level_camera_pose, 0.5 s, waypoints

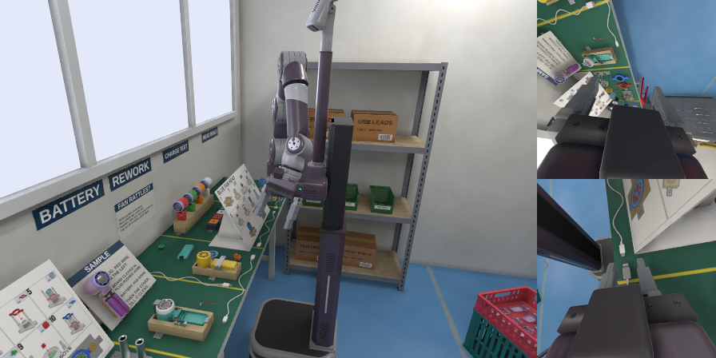R 47 696 1599, -15 71 -69, -98 0 21, 37. L 21 411 814, -32 91 -27, 80 10 -60, 94. Base. Camera 744, 1 33 94, 100 -2 0
R512674650485571431402500521037 L505603453468591473580510440094 B500500500

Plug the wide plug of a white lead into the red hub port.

R513679650486571431402500521037
